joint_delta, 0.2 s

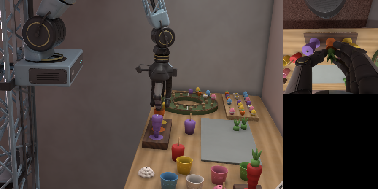R joints 9 28 10 134 -13 19 -67, 519 -2 145, 0 1 -100, 20 98 1, 21, tips 0 -21 176, 30 15 177, 0 23 179, -30 15 177. Torso joints 582. Base. Camera 416 -1494 636, 2 96 -29, 100 -1 3

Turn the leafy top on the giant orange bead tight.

R434498429497594500700485t500507498i500501500m500491497r500501500 B500500500
